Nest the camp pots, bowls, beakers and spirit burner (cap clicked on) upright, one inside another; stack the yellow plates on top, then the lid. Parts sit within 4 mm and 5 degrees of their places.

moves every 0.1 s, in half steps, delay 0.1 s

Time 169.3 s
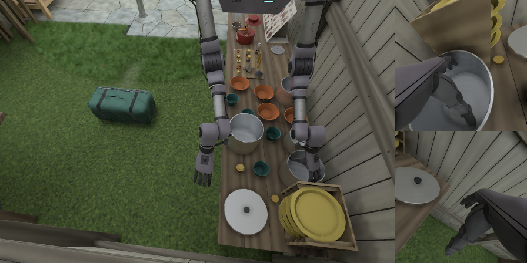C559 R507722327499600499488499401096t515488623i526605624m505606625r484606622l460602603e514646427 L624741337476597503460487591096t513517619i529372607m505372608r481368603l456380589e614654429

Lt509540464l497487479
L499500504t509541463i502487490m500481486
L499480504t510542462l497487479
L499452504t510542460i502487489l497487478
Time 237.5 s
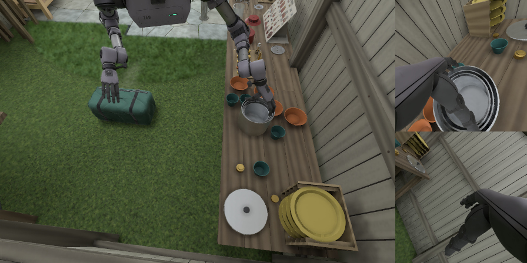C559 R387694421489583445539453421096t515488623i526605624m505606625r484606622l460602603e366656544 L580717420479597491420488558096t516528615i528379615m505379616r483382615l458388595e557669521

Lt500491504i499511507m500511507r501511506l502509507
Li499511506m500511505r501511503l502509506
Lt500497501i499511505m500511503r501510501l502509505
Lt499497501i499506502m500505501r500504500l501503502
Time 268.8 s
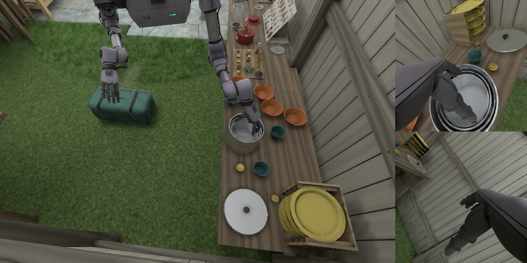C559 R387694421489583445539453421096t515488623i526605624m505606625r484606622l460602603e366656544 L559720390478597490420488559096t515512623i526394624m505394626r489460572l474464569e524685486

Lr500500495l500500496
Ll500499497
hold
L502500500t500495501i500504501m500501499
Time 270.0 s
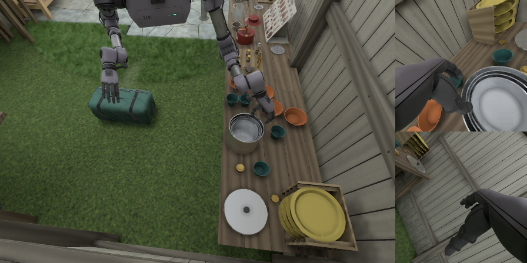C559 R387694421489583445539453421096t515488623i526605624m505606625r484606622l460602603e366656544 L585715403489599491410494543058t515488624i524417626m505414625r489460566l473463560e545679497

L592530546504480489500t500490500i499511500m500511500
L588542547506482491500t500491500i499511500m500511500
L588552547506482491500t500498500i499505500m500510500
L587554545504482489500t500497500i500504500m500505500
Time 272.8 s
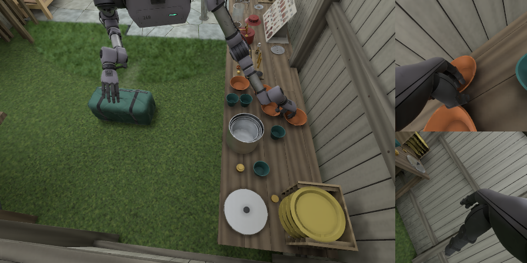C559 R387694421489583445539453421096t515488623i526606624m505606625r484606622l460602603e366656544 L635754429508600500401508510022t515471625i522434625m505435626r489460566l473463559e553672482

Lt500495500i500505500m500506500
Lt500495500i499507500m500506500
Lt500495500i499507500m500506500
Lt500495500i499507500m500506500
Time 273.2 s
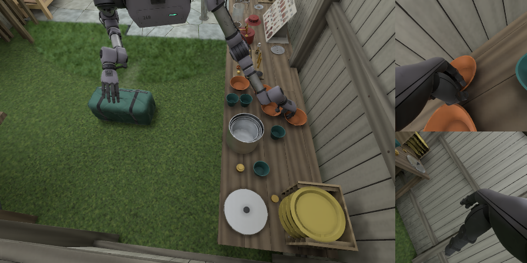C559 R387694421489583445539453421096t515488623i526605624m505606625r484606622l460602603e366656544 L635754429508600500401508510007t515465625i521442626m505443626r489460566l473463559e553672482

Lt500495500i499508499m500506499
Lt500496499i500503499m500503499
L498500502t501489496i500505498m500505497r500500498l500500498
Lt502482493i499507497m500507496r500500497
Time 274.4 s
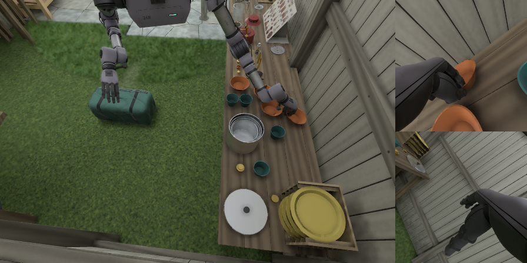C559 R387694421489583445539453421096t515488623i526605624m505606625r484606622l460602603e366656544 L635744429509600500401509509000t515459623i521445625m505446625r488459558l473462554e555672491

L489400494500504500500
L473400489500508502500
L449416482501514504500t501490496i499510496r500499499l500499499
L431430472501520504500
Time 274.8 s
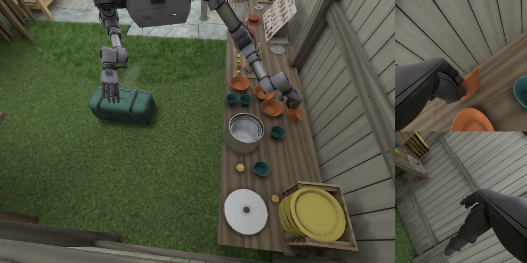C559 R387694421489583445539453421096t515488623i526605624m505606625r484606622l460602603e366656544 L630725427508600499401508515000t515458623i521445626m505446625r488458556l473461552e561669503

L418438469503522503500
L416438469503524505500
L418438469501524506500
L420438468501522506500
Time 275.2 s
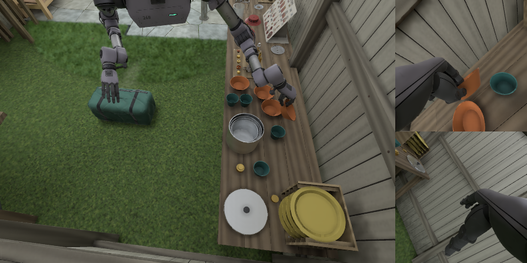C559 R387694421489583445539453421096t515488623i526605624m505606625r484606622l460602603e366656544 L612712421505600500405505531000t515458623i521445625m505446625r488458556l472460552e561668508

L418438469503522503500
L417438467503524503500
L415442467501524506500
L415446465501524506500
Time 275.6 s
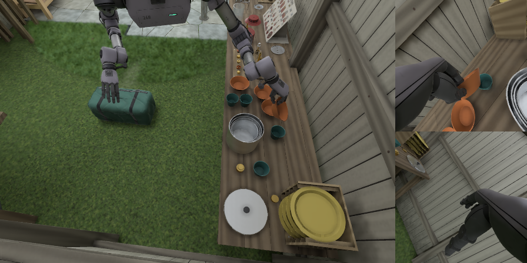C559 R387694421489583445539453421096t515488623i526606624m505606625r484606622l460602603e366656544 L595700415503600501411502546000t515458623i521445625m505446625r488458556l472460552e557672505

L409456464503526505500
L406468463503526505500
L402484462501528506500
L402498464501528504500
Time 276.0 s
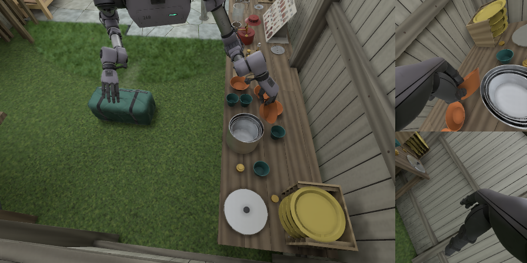C559 R387694421489583445539453421096t515488623i526606624m505606625r484606622l460602603e366656544 L575693407499600502422498563000t515458623i521445625m505446625r488458556l472460552e542680494

L407512467503526503500
L411520468503524503500
L433522473501518504500
L457516483501512504500
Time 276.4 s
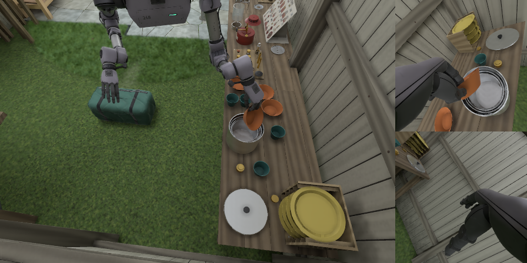C559 R387694421489583445539453421096t515488623i526605624m505606625r484606622l460602603e366656544 L557696401497600504434496575000t515458623i521445625m505446625r488458556l472460552e522685486

L480508492500506502500
L491504496t502491497i499510496m500509495r500499500l500499499
hold
hold
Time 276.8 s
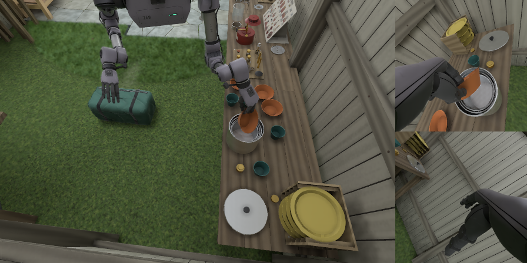C559 R387694421489583445539453421096t515488623i526605624m505606625r484606622l460602603e366656544 L554697399497600504436495577000t516459623i521445625m505446625r488457556l472460551e518685485

hold
L499522504500502500500
L497548507
L497574507500502500500
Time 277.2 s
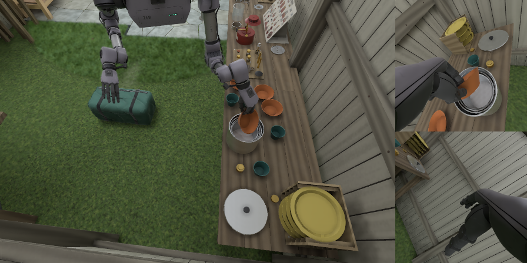C559 R387694421489583445539453421096t515488623i526605624m505606625r484606622l460602603e366656544 L554702400497600504437495577000t516459623i521445625m505447625r488457556l472460551e518686488

L498590502
L500596500
L502592500
L505586495
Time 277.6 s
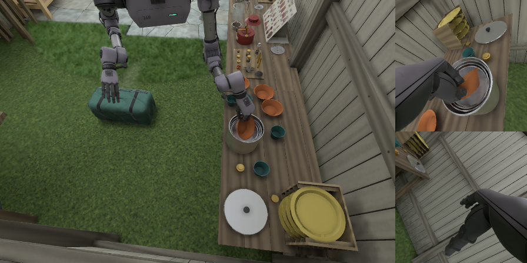C559 R387694421489583445539453421096t515488623i526605624m505606625r484606622l460602603e366656544 L554721400496600504437494577000t516459623i521445625m505447625r488457556l472460551e516687493

L507574492
L507556492
L503538497
L500520500502500502500
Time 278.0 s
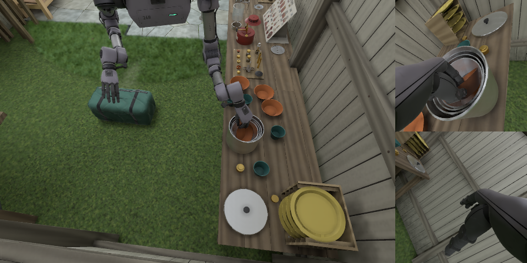C559 R387694421489583445539453421096t515488623i526606624m505606625r484606622l460602603e366656544 L555734399497600504437495578000t516459623i521445625m505447625r488457556l472460551e516687494

L498510502505500505500
L498504502508500507500
L497506505508500507500
L495506505508500507500
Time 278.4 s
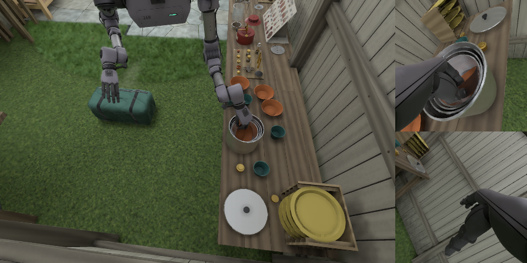C559 R387694421489583445539453421096t515488623i526606624m505606625r484606622l460602603e366656544 L554736400492599509437488577000t516459623i521446625m505447625r488457556l472460551e517687492

L497506505507500505500t500492497i499507497m500506497
L498504502505500503500t500497499i500502499m500502499
Lt500499500i500499500m500499500
L500500500t501500500i500499500
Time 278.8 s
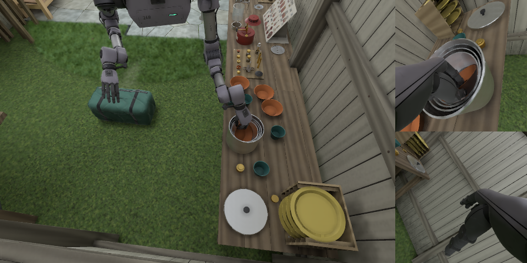C559 R387694421489583445539453421096t515488623i526605624m505606625r484606622l460602603e366656544 L553737401490599512438484577000t515461623i521445625m505446625r488457556l472460551e517686491

Li500499500m500499500
Lt500501500i500499500m500499500
Li500499500
hold
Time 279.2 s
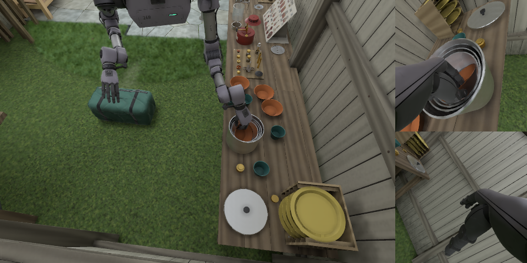C559 R387694421489583445539453421096t515488623i526605624m505606625r484606622l460602603e366656544 L553736401490599512438484577003t516462624i521443625m505445625r488457556l472460551e517686491

Lm500499500
L502500498t500503500i500497500m500497500
L503498495
L505482495
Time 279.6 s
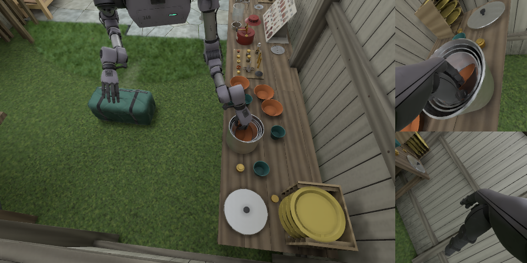C559 R387694421489583445539453421096t515488623i526606624m505606625r484606622l460602603e366656544 L554736400490599512438484577008t516464624i521441625m505442625r488457556l472460551e518686491

L505464493t500500499
L508446490t500504500i500496500m500495500r500501503l500501503
L510438488t500509500i501492500m500491500r500501505l500501504
L510448490t500508501r500501505l500501504
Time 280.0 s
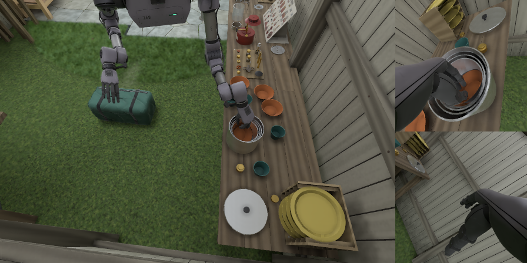C559 R387694421489583445539453421096t515488623i526605624m505606625r484606622l460602603e366656544 L555726398490599512438484577017t516469624i522437625m505437625r488458559l472460553e520686488

L507460492r500501505l500501504
L503480497i500499500r500501504l500501504
Lr500502504l500501504
L500500500
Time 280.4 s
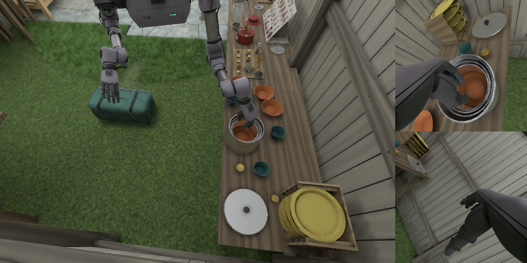C559 R387694421489583445539453421096t515488623i526605624m505606625r484606622l460602603e366656544 L556721397490599512438484577026t515473624i522433625m505433625r489459564l473462558e521685487

Ll500501501
L502498502
L519492510498496498500
L540484522497490497500
L563478538496484493500
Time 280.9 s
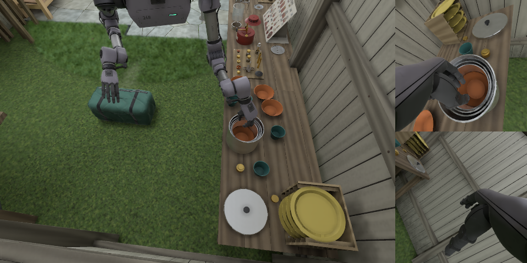C559 R387694421489583445539453421096t515488623i526606624m505606625r484606622l460602603e366656544 L559720399490599511436485575026t515473624i522433625m505433625r489460566l473463559e525685489

L577478547494480493500
L589488555494476491500
L591502554494476491500
L591518552494476491500
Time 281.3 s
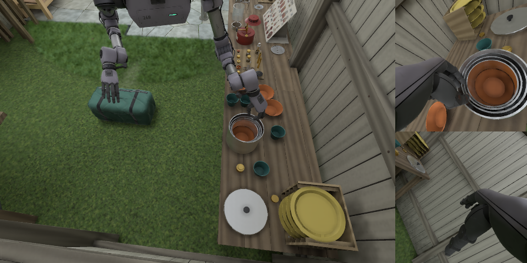C559 R387694421490583445539453421096t515488623i526605624m505606625r484606622l460602603e366656544 L576717409495600506425492565026t515473624i522433625m505433625r489460566l473463559e540681501

L587532551494478491500
L582544550494480491500
L580554548494480491500
L577558547494480493500
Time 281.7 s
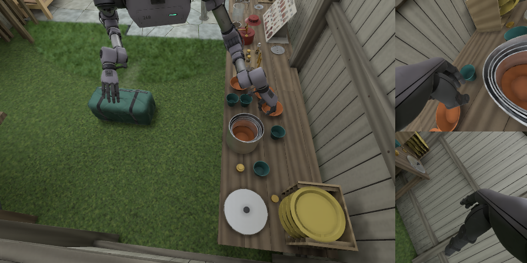C559 R387694421489583446539453421096t515488623i526605624m505606625r484606622l460602603e366656544 L594724419500600501415499553026t515473624i522433625m505433625r489460566l473463559e550676512

L575560543496480493500
L575560543496480491500
L568556541494482491500
L554544533494486493500
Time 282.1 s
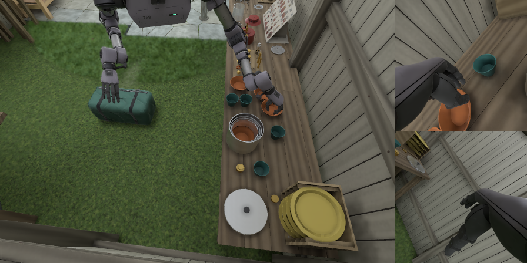C559 R387694421489583445539453421096t515488623i526606624m505606625r484606622l460602603e366656544 L610736428505600498409505540026t515473624i522433625m505433625r489460566l473463559e553674513

L538530523497490497500
L521514510500494498500
hold
hold
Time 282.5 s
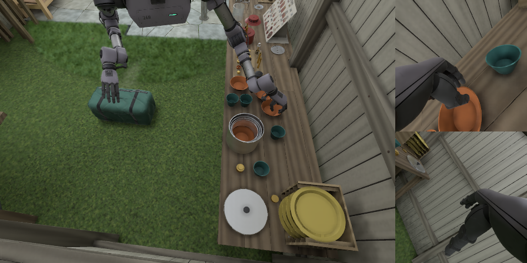C559 R387694421489583445539453421096t515488623i526605624m505606625r484606622l460602603e366656544 L617742432507600497406508534026t515473624i522433625m505433625r489460566l473463559e553674512

L498500500
B500499501
B497492509
B491478523
L495504503500500500500 B486464540
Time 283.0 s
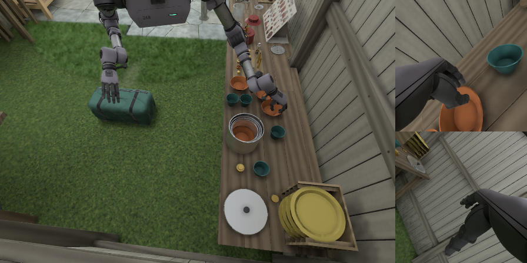C559 R387694420490583445541453422096t515488623i526605624m505606625r484606622l460602603e361656542 L617741435508600497406508533026t515473624i522433625m505433625r489460566l473463559e549674516

B482453552
B480447559
B481449557
B483455550
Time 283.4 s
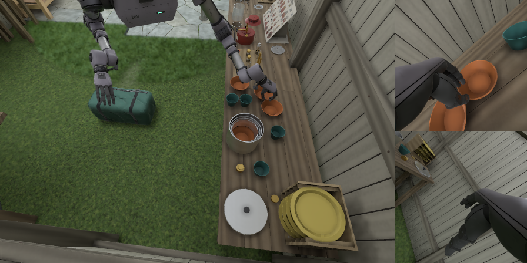C559 R379694415498583444552453429096t515488623i526606624m505606625r484606622l460602603e334656531 L603742465508600498402508518026t515473624i522433625m505433625r489460566l473463559e524674536

B488468536
B493483520
hold
hold
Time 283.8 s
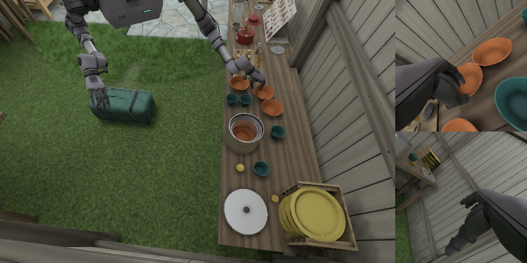C559 R374694411504583445559453434096t515488623i526605624m505606625r484606622l460602603e322656525 L593742482508600499401508509026t515473624i522433625m505433625r489460566l473463559e511674543

hold
hold
hold
hold
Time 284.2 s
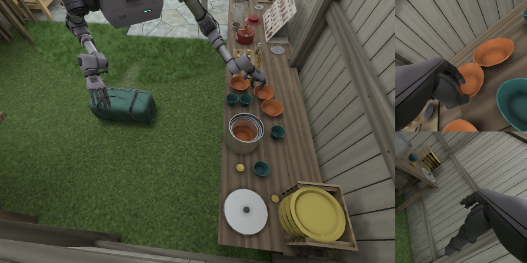C559 R375694412504583445558453434096t515488623i526606624m505606625r484606622l460602603e323656525 L594742482508600499401508509026t515473624i522433625m505433625r489460566l473463559e512674543

hold
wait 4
L502516498
L501532496500502500500
L499540496
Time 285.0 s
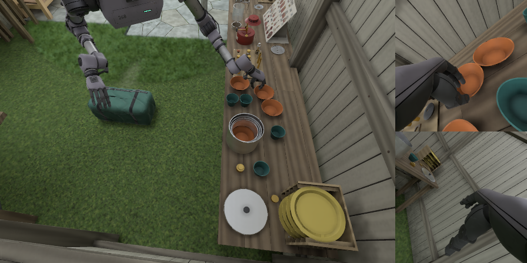C559 R375694412504583445558453434096t515488623i526606624m505606625r484606622l460602603e323656525 L594744482508600499401508509026t515473624i522433625m505433625r489460566l473463559e511675541

L500540498
L502538500
L500530498
L500516500
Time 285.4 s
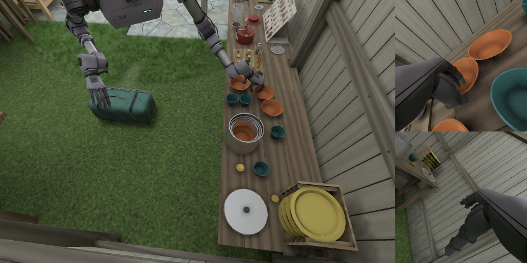C559 R375694412504583444558453434096t515488623i526605624m505606625r484606622l460602603e323656525 L594752481508600499401508510026t515473624i522433625m505433625r489460566l473463559e509677535

hold
hold
Lt500499500i500501500m500501500
Lt500495500i500505500m500505500
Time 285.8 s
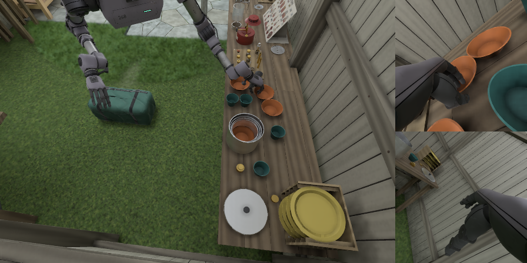C559 R375694412504583445558453434096t515488623i526606624m505606625r484606622l460602603e323656525 L594753481508600499401508510025t515473624i522433625m505433625r489460566l473463559e509677535

hold
Lt499496500i500505500m500505500
Lt500496500i500505500m500505500
Lt500496500i500505500m500505500
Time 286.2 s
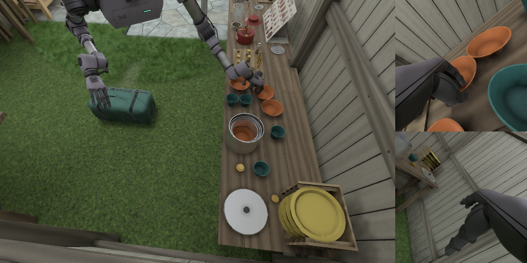C559 R375694412504583445558453434096t515488623i526606624m505606625r484606622l460602603e323656525 L594753481508600499401508510014t515468624i522439625m505439625r489460566l473463559e509677535

Lt500496500i500505500m500505500
Lt500496500i500505500m500505500
Lt500496500i499505500m500505500
Lt500498500i499506500m500500499
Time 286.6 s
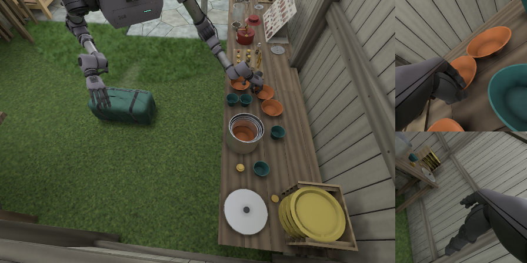C559 R375694412504583445558453434096t515488623i526605624m505606625r484606622l460602603e323656525 L595753481508600499401509510005t515464625i521445626m505444626r489460566l473463559e509677535

Lt500495499i500502499m500502499
Lt501489496i500504497m500505497r500499498l500500498
Lt501487495i500505497r500500497
Lm500506498r500500497l500500497
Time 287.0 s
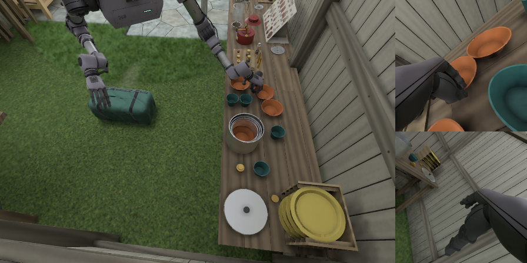C559 R375694412504583445558453434096t515488623i526606624m505606625r484606622l460602603e323656525 L595753481509600499401509510002t515463624i521446625m505445625r489460564l473463558e509677535

L498500500500500500500t501488495m500507497r500500497
L498480500t502486495i500506498r500500497l500500498
L500456502t502484494i499507497m500508496r500500497l500500498
L502428502t502486495r500499497l500500498
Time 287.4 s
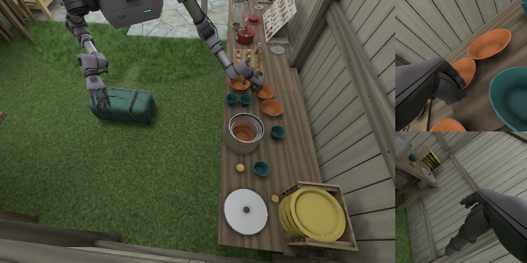C559 R375694412504583445558453434096t515488623i526606624m505606625r484606622l460602603e323656525 L594749481509600499401509510000t515461623i521446625m505447624r489460560l473463555e510676538

L502410498i499508497r500499497l500499498
L495402487l500499498
L488404474500502502500
L477418452501504504500t501490497i499509496r500499499l500499498
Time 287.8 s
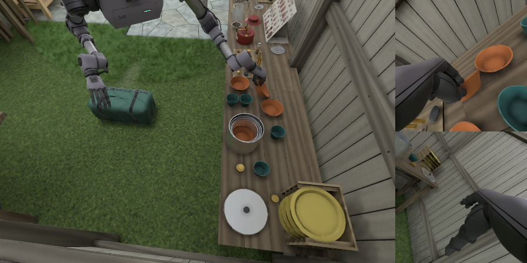C559 R375694412504583445558453434096t515488623i526606624m505606625r484606622l460602603e323656525 L593730479509600499401509510000t516459622i521446625m505447624r488459557l473462553e516670547

L467430431501506504500
L460442419501508504500
L460446419501508504500r500499499l500499499
L460444419501508504500
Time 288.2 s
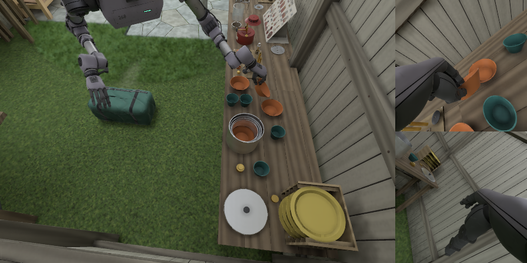C559 R375694412504583444558453434096t515488623i526605624m505606625r484606622l460602603e323656525 L586716464506600499401506515000t515459623i521446625m505447624r488458556l472461551e515674538

L460442417501506504500
L460444417501506504500
L460446419501508504500
L460444419501508504500
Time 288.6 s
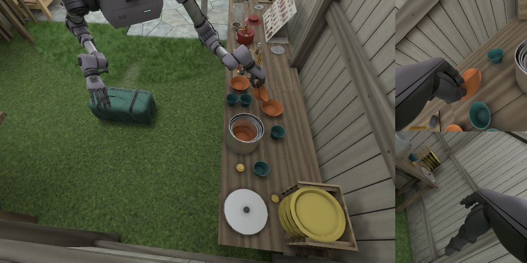C559 R375694412503583444558453434096t515488623i526605624m505606625r484606622l460602603e323656525 L577705446503600500402503520000t515459623i521446625m505447624r488457556l472460550e510678519

L460446419501508504500
L460452417501506504500
L457458413501508504500
L456470411501508504500
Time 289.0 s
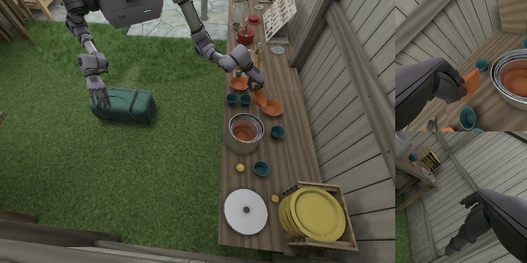C559 R375694412503583444558453434096t515488623i526606624m505606625r484606622l460602603e323656525 L568694429500600500403500526000t515459623i521446625m505447624r488457556l472460550e503678498

L456482409501508504500
L453494406501508504500
L454504410501508504500
L455516414501508504500
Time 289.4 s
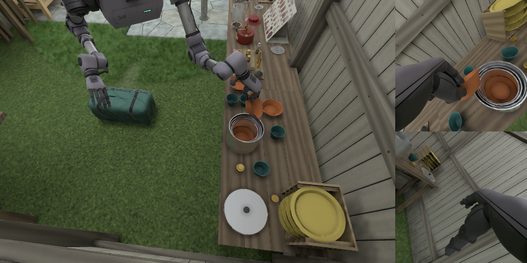C559 R375694412503583444558453434096t515488623i526605624m505606625r484606622l460602603e323656525 L559692409497600501405497531000t515459623i521446625m505447624r488457556l472460550e494673479

L458524419501508504500
L469522439
L481516457500502502500
L491508477498502500500
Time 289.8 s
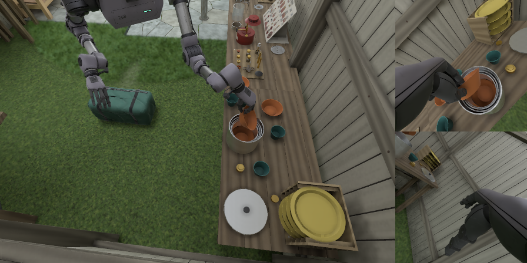C559 R375694412504583444558453434096t515488623i526605624m505606625r484606622l460602603e323656525 L552697396495600502406495535000t515459623i521446625m505447624r488457556l472460550e489668470

L496502491
hold
L500500500500500500500
hold
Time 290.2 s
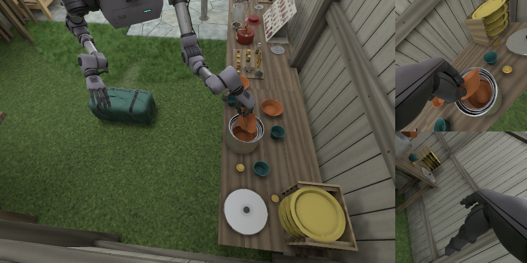C559 R375694412504583445558453434096t515488623i526605624m505606625r484606622l460602603e323656525 L551697394495600502407495535000t515459623i521446625m505447624r488457556l472460550e488668469

Lt500491496m500508496
hold
hold
hold
